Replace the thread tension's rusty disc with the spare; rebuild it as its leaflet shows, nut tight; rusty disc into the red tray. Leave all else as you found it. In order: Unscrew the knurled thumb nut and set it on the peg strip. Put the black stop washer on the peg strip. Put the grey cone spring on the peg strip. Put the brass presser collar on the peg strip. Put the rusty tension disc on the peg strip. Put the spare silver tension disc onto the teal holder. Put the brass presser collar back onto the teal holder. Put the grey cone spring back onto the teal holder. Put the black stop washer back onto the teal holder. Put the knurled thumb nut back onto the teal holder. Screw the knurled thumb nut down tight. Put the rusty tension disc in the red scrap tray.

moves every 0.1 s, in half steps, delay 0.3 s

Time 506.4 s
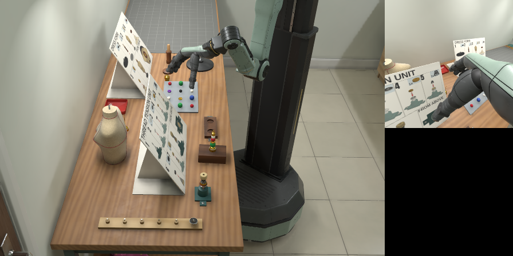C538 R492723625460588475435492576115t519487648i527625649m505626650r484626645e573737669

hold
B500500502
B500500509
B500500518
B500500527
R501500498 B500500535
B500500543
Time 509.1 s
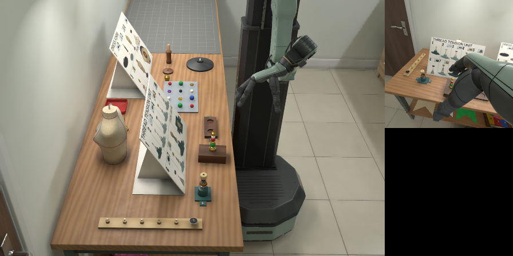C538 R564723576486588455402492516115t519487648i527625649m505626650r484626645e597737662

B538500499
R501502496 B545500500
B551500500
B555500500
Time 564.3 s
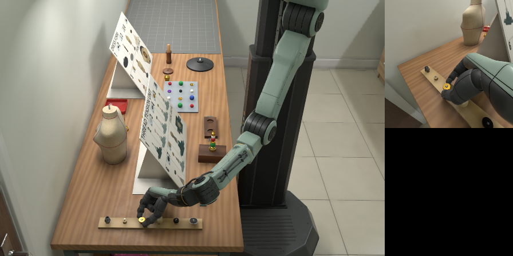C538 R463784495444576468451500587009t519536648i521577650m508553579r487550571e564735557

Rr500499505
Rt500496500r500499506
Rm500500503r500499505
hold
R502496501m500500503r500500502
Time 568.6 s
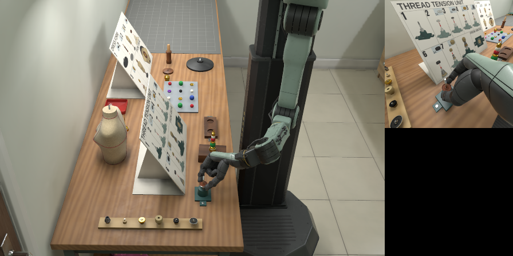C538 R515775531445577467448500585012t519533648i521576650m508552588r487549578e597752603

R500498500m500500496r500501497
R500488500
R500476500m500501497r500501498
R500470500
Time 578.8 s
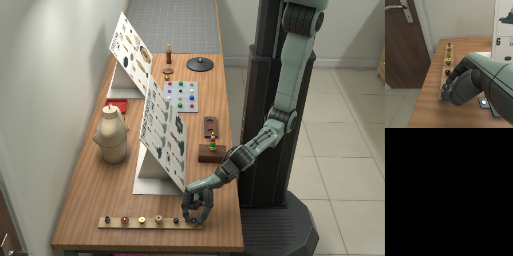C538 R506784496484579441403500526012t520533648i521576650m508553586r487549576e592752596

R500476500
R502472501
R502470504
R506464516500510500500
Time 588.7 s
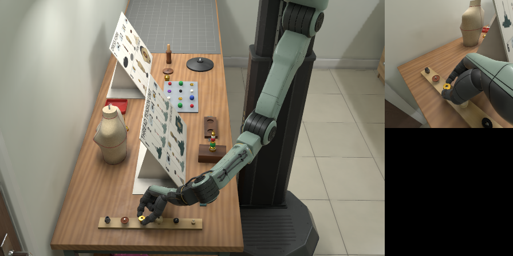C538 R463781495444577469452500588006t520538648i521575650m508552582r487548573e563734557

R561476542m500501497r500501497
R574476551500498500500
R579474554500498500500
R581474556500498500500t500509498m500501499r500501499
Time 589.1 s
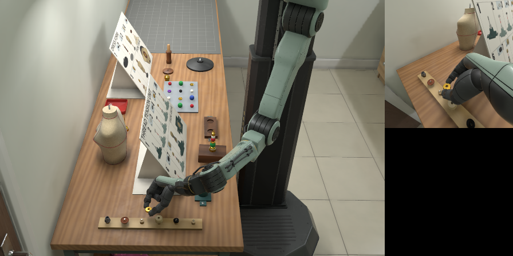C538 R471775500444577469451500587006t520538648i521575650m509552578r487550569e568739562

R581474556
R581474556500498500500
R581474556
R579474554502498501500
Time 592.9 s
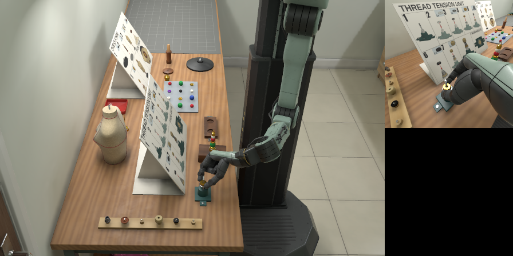C538 R515774531445577466447500585010t520536649i521577650m509554576r487551567e597752603

Rt500499500m500500502r500499502
R503488502m500499507r500498506
R508468506m500497506r500499506
R511452505m499499507r500499507
R510444503m499501505r500499506
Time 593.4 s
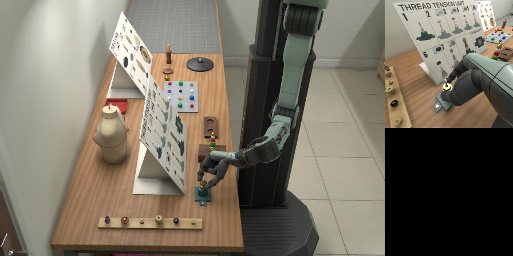C538 R515774531446577466447500585015t520533649i520580650m509554576r487551568e597752603

R504450488m500501505r500499505
R492466467500498500500
R476476444500496500500m500500503
R463480422499494502500r500500501
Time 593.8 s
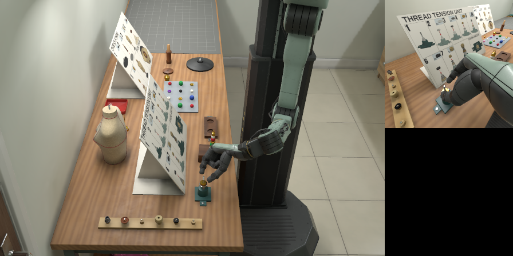C538 R517765532446577466447500585014t520533649i520580650m508552585r487549577e597752603

R447482415499494502500
R431488421500494500500
R416494435500492500500
R405500451499492502500
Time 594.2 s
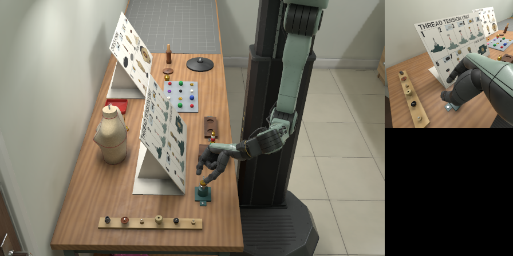C538 R513759520446576464445500583014t520533649i520580650m508552589r487548579e592751590

R398506461497492500500
R397508465497492500500
R398512471499494502500
R396518480499494502500
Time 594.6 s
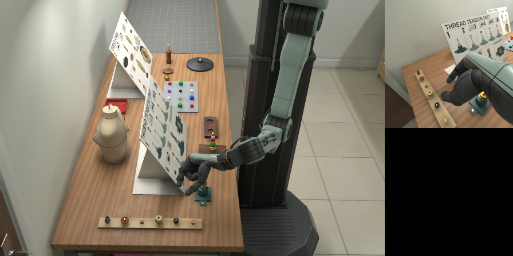C538 R495757505448577462441500581014t520533649i520580650m508552589r487548580e582747575

R395526491499492502500
R396534504499492502500
R401542515499492502500
R409546523499494502500
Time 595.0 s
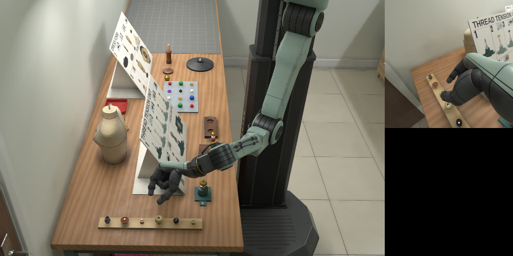C538 R472760498450576459437500577014t520533649i520580650m508552589r487548580e571742567

R427542526499494502500
R448534524
R470522518499498502500
R489510509
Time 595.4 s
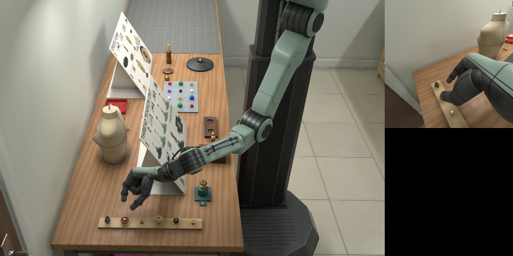C538 R450769500452576456432500574014t520533649i520580650m508552589r487548580e560737566

hold
hold
R488506489
R473512476
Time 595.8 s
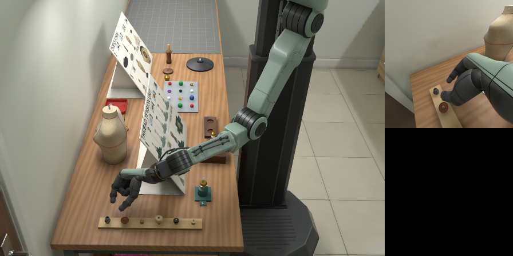C538 R442774503453576455431500572014t520533649i520580650m508552589r487548580e556736567

R467514467
R469518468
R478524479
R490528490
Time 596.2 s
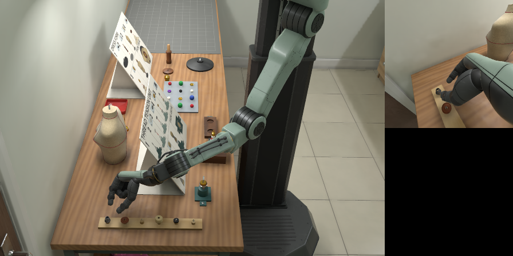C538 R439775501453576455431500572014t520533649i520580650m508552589r487548580e553734564

R497524498
R501516498
R502510501
R500504500
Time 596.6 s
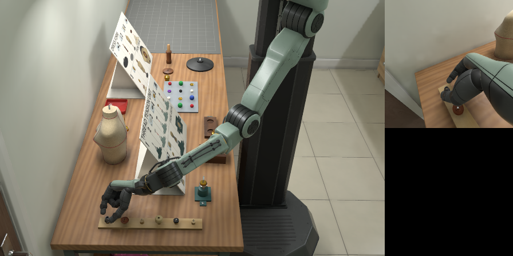C538 R434780496453576455431500572014t520533649i520580650m508552589r487548580e548727559

hold
hold
Rt499502500i500497500
Rt500505500i501494500
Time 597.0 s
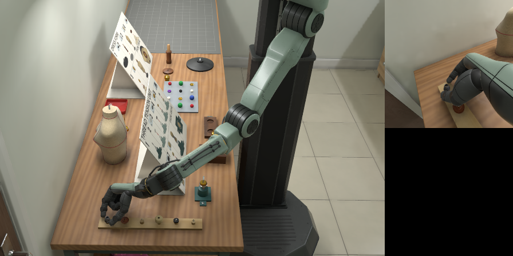C538 R434783495453576455431500572014t520533649i520580650m508552589r487548580e547727558

Ri501494500
Rt500504500i501494500
Rt500504500i501494500
Rt500504500i501494500
Rt500502499i500497499
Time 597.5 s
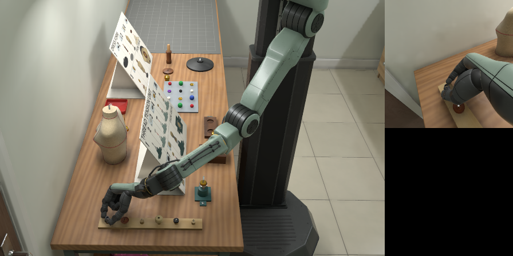C538 R434783495453576455431500572008t520537649i521575650m508552589r487548580e547727558

Rt500506498i500494497m500500498r500500498
Rt500509497i501491496m500500496r500500496
hold
Rt501509498m500500496r500500496
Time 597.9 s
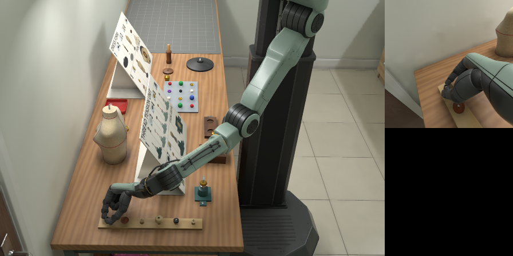C538 R434783495453576455431500572005t520538649i522572651m508552589r487548580e547727558

Ri501491498m500500496r500500497
R500496500t501510498m500500496r500500497
R500482500t501510497m500500496r500501497
R504468501i502490497m500500496r500501497
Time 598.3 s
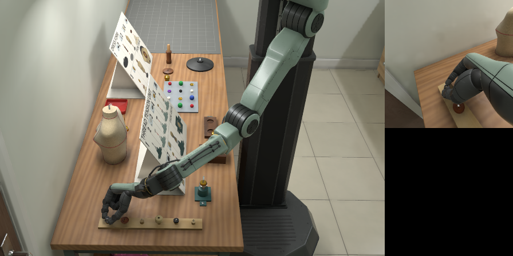C538 R434783495453576455431500572004t520539648i521571650m508553585r487549575e547727558

R519464501r500501497
R534468500500502500500m500500497r500501497
R559472500500504500500
R583472501500506500500m500501498r500501498
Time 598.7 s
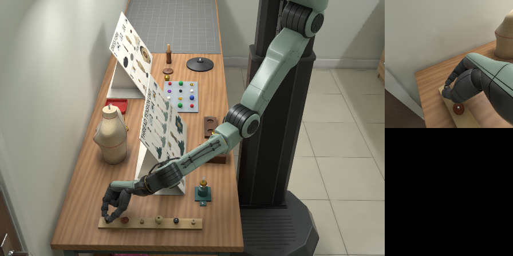C538 R434779496453576455431500572003t520539648i521571650m508553580r487549571e548728559

R596472503500506500500
R603470505500508500500
R605472509500508500500
R604474513500506500500
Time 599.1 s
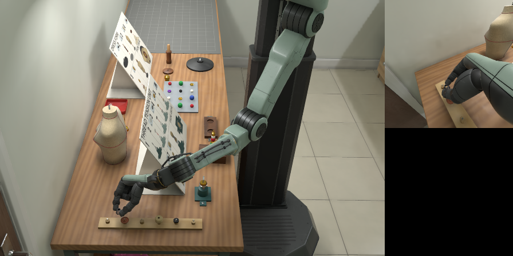C538 R447772496452576456433500574003t520539648i522571650m508553577r487551568e557735562

R600476522500506500500
R597478533500508500500
R595480543500508500500
R592484554501508498500
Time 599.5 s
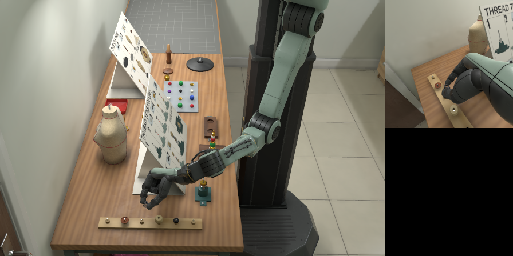C538 R470766498449575458437500577004t520539648i522571650m508554576r487551567e571742568

R585488563501508498500
R580490570500508500500
R578494573500506500500
R573494573501506498500
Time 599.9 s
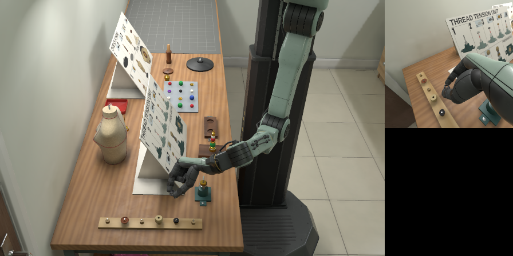C538 R491761508447575461441500581004t520539648i522571650m508554576r487551567e583748578

R560498560501506498500
R545504547502506501500
R527516527
R513524512501502498500
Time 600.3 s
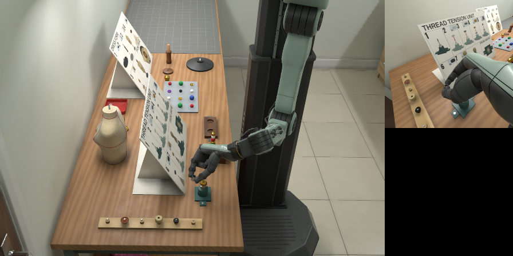C538 R508759524445575463445501584004t520539648i522571650m508554576r487551567e592752593

R504518505
hold
Rt502509498i501490497r500501500
hold
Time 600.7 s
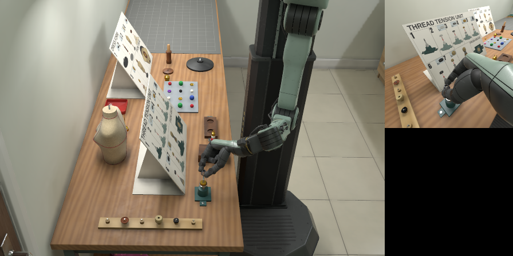C538 R515762531444575465447500585004t520539648i522571650m508554576r487551567e596752601

R500502500
R500506500
R500510500
R500510500
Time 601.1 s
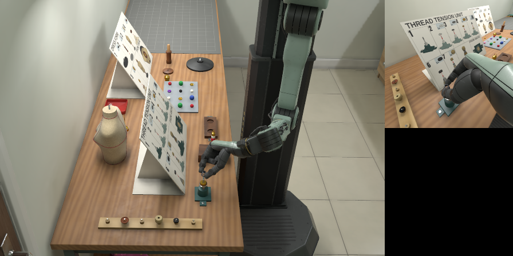C538 R515763531444576465447500585004t520539649i522571650m508554576r487552567e596752601

R500508500
R500510500
R500514500
R500520500
